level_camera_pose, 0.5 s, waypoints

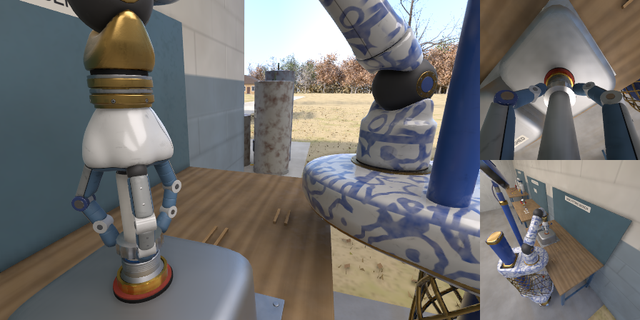R -119 164 262, 0 100 -1, 100 0 1, 47, tips 0 -32 147, 27 16 146, -28 15 146. Base. Camera 349, 0 27 96, 100 0 0
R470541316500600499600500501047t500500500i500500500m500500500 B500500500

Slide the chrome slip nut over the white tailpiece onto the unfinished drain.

R470544315500600499600500501033t500510497i490493496m512492495
